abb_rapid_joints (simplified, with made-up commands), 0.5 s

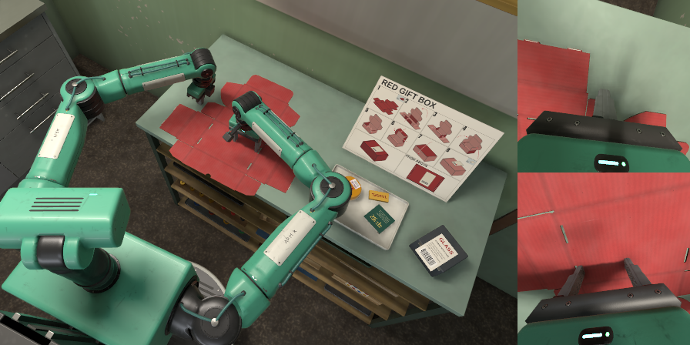R joints 95 21 -97 84 95 -85 67, 642 -57 15, 0 0 -100, 8 100 0, 77. L joints 91 22 -90 67 84 -96 -50, 730 171 24, 1 16 -99, 100 -8 -1, 0. Torso joints 464. Base. Camera 32 -320 1060, 44 15 -88, 41 -91 5
T_ROB_R: MoveAbsJ [94.9,21.0,-97.3,83.8,95.0,-84.9,66.9], v10, fine, tool0;
T_ROB_R: g_MoveTo 76.7;
T_ROB_L: MoveAbsJ [90.7,22.3,-90.3,66.9,83.6,-96.3,-50.5], v10, fine, tool0;
T_ROB_L: g_MoveTo 0.0;
Set_torso [463.7];
Set_base [0.0,0.0,0.0];

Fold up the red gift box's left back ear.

T_ROB_R: MoveAbsJ [94.1,20.9,-97.8,83.4,94.5,-84.3,66.6], v20, fine, tool0;
T_ROB_R: g_MoveTo 77.0;
T_ROB_L: MoveAbsJ [89.6,20.5,-90.4,66.1,82.7,-95.5,-49.4], v40, fine, tool0;
Set_torso [462.8];
Set_base [0.0,0.1,0.0];
